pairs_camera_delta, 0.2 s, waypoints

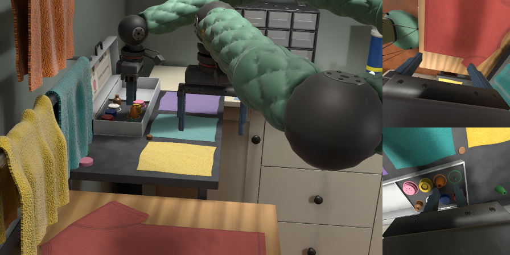R -180 -86 1859, -6 93 37, -10 36 -93, 35. L 41 -3 1257, -4 93 36, -99 -7 8, 110. Base. Camera 708, 4 -93 -37

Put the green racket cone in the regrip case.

R: position x=-20 y=+14 z=-38 rotation rx=+0.2 ry=+0.5 rz=-1.0 | L: position x=-1 y=+1 z=+0 rotation rx=+0.5 ry=-0.1 rz=+0.7 | base forward=+0 left=+0 turn_left=+0.0
